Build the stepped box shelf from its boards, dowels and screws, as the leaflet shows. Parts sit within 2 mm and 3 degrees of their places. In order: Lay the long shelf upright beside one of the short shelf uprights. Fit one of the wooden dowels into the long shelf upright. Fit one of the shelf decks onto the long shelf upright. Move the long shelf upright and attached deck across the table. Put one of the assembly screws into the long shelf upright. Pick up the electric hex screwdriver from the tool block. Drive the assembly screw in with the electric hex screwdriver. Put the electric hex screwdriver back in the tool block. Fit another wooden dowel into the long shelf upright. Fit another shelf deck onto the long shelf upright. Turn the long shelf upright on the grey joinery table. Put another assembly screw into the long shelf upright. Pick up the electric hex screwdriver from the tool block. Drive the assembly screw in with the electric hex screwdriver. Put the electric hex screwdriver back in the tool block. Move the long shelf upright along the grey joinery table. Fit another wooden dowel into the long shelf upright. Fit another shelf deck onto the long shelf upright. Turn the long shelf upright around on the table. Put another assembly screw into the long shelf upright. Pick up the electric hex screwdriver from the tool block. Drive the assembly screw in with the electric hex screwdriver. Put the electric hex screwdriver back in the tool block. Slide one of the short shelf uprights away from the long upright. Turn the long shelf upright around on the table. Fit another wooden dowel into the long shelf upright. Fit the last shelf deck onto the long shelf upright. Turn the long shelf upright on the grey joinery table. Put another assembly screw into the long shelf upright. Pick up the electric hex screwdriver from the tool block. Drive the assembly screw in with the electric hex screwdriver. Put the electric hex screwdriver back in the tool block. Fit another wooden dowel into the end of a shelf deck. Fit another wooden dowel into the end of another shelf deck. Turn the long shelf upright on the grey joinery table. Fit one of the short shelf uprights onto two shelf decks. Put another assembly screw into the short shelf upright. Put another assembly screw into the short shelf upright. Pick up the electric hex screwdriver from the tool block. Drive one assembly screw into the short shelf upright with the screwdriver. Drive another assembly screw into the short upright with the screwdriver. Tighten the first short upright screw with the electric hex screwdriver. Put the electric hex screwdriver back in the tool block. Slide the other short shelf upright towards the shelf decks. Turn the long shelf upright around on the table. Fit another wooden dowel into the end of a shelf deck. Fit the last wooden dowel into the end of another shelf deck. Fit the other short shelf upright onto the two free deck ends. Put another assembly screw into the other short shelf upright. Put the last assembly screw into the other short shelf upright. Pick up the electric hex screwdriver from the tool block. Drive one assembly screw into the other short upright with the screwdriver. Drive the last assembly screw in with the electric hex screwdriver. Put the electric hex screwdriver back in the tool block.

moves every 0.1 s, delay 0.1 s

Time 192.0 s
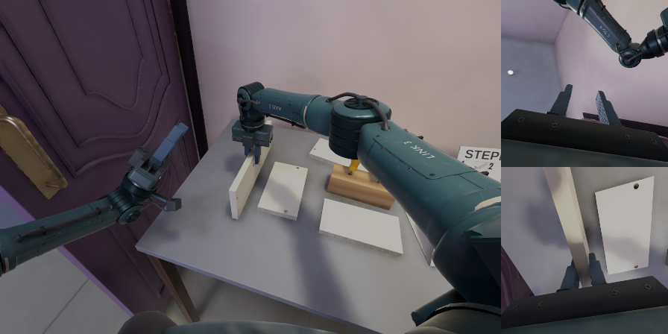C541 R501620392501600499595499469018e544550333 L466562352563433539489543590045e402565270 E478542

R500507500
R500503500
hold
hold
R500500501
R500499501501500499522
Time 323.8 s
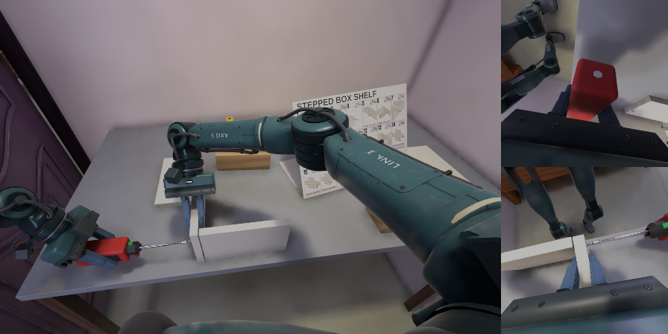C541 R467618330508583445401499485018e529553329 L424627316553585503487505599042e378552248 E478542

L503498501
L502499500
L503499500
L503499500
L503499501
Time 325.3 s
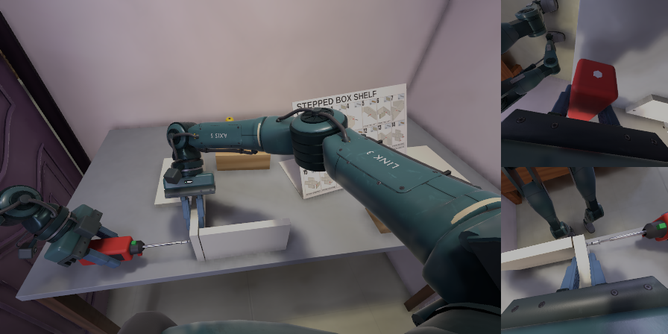C541 R467618330508583445401500485018e528553329 L425627317553585502486506599042e378552248 E478542

hold
L506500501
hold
L506499501
L506499501
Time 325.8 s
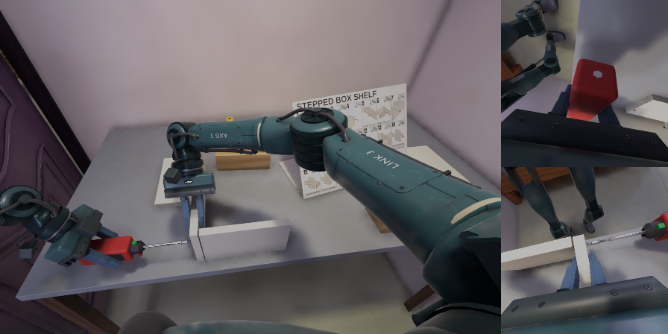C541 R467618330508583445401500485018e528553329 L425627317553585502487506599042e378552248 E478542

hold
L507499502
hold
hold
L507499502
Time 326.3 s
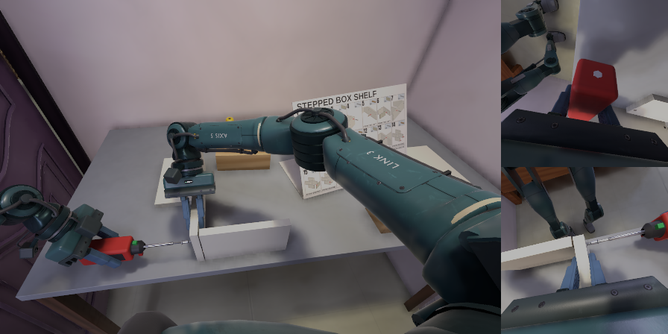C541 R467618330508583445401500485018e528553329 L426627317553585502487506599042e378552249 E478542

hold
L507499502
hold
hold
hold
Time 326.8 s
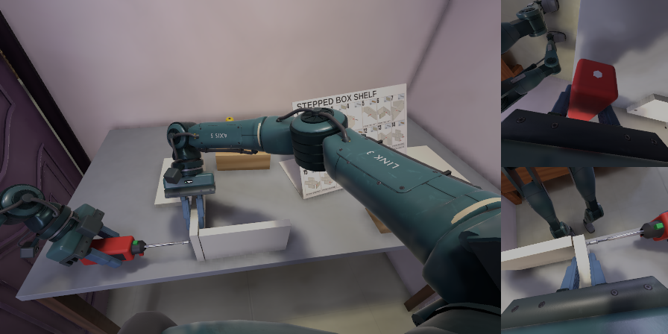C541 R467618330508583445401500486018e528553329 L426626317553585501487506599042e379551249 E478542

hold
hold
hold
hold
L505500502
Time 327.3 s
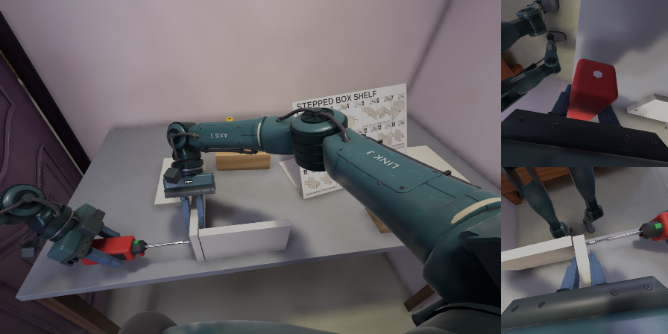C541 R466618330508583445401500486018e528553329 L426626317553585501487507599042e379552249 E478542

hold
L505499501
L505499502
L505499502
L506499502
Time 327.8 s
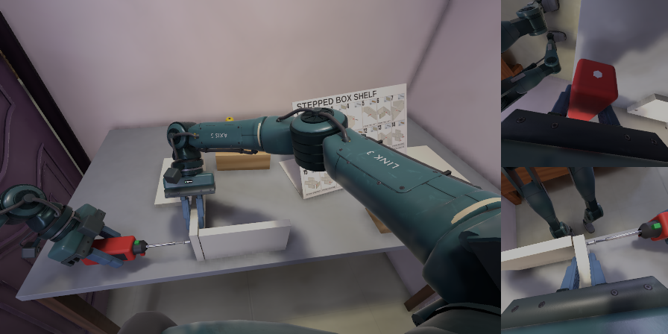C541 R466618330508583445401500486018e528553329 L427626317553585501487507599042e379552249 E478542

hold
hold
L506500502
hold
hold
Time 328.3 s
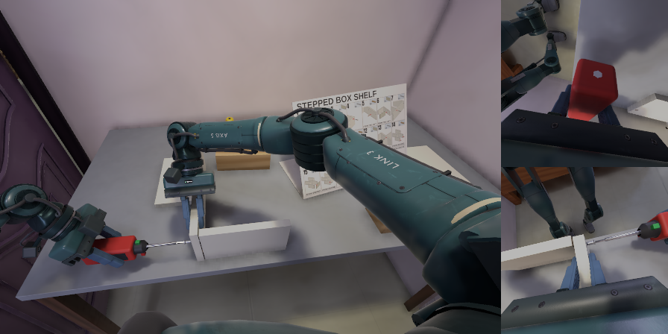C541 R467618330508583445401500486018e528553329 L427626317553585501487507599042e379552249 E478542

L506499502
hold
L506499502
hold
L506499502
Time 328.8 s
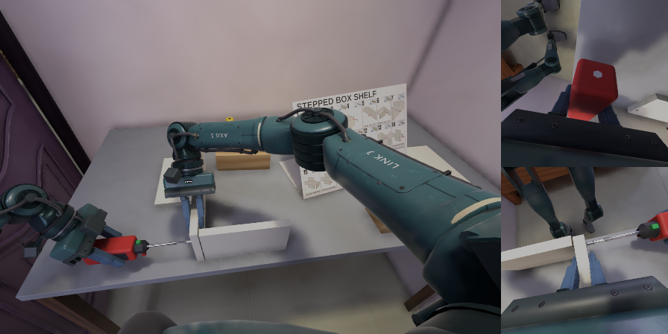C541 R467618330508583445401500486018e528553329 L428626317553585501487507599042e379552250 E478542

L507499502
hold
hold
L507500502
hold
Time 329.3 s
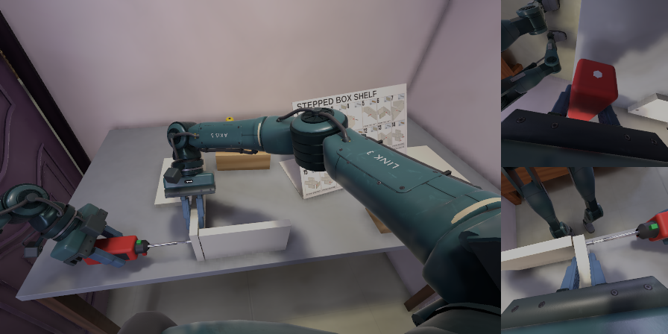C541 R467618330508583445401500486018e528553329 L428626317553585501487507599042e379552250 E478542

hold
L507499502
hold
L507499502
R493500498500502502500
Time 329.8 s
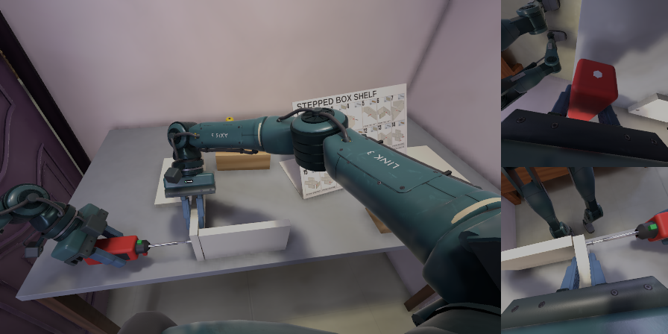C541 R467618330507583445401499486018e528553329 L428626317553585501486507599042e379552250 E478542

L508500502
hold
hold
R493500498 L508499503
L509499503
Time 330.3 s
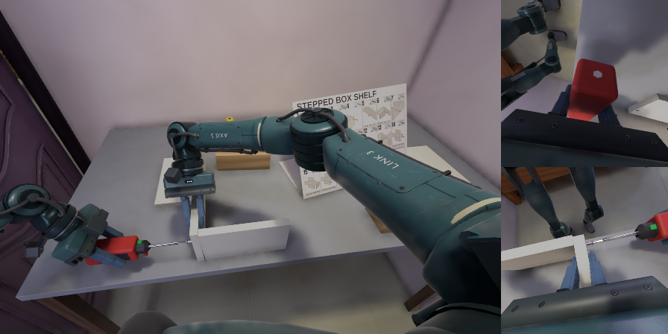C541 R467618330508583445401500485018e528553329 L428627317553585501486508599042e379552250 E478542

hold
hold
L508500502
hold
hold
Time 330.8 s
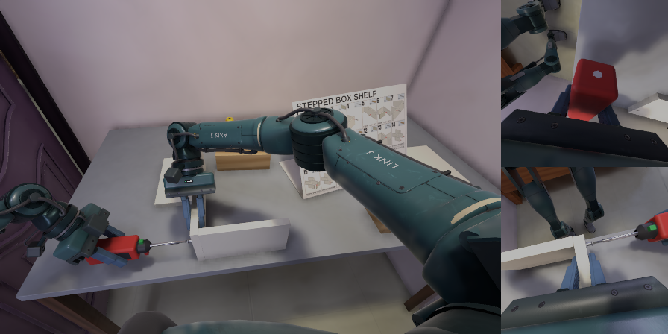C541 R467618330508583445401500485018e528553329 L429626317553585501486508599042e379552250 E478542

L508499501
hold
L508500502
hold
hold
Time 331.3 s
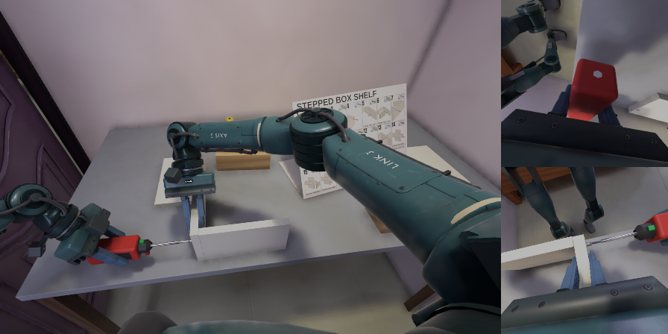C541 R467618330508583445401500485018e528553329 L429626317553585501486508599042e379552250 E478542

L508499501
hold
L508500502
hold
hold
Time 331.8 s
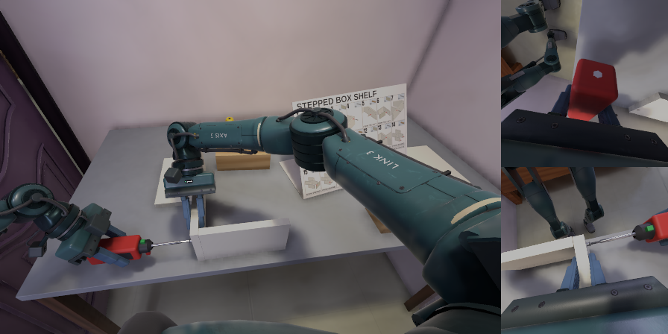C541 R467618330508583445401500485018e528553329 L430627317553585501486508599042e379552251 E478542

L508499502
hold
hold
L508500502
hold
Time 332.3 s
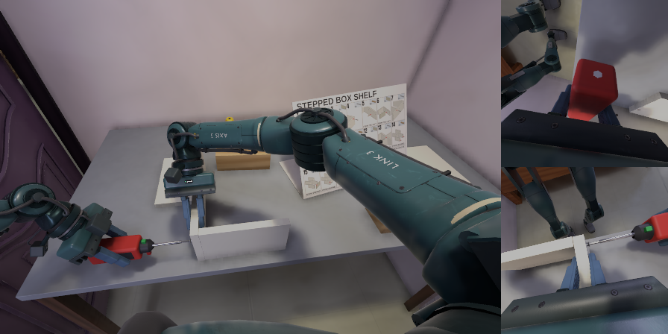C541 R467618330508583445401500485018e528553329 L430626317553585501486508599042e380552251 E478542

hold
hold
L508500502
hold
hold
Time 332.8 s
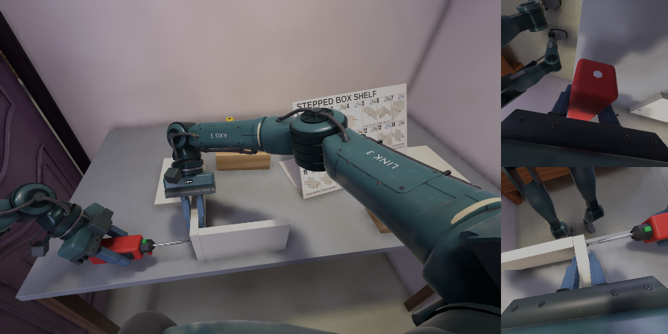C541 R467618330508583445401500485018e528553329 L431627317553585500486509599042e380552251 E478542

hold
L507499502
hold
hold
hold
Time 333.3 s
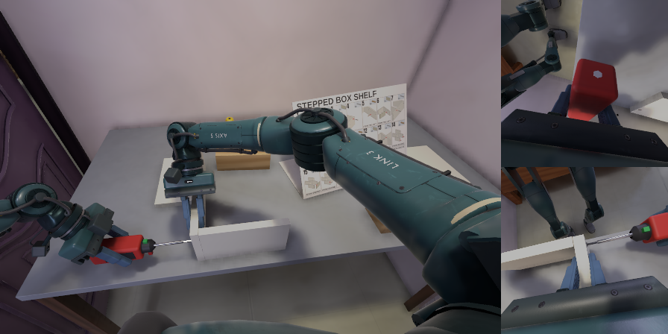C541 R467618330508583445401500485018e528553329 L431626317553585500486509599042e380552251 E478542

L506500502
hold
hold
hold
hold
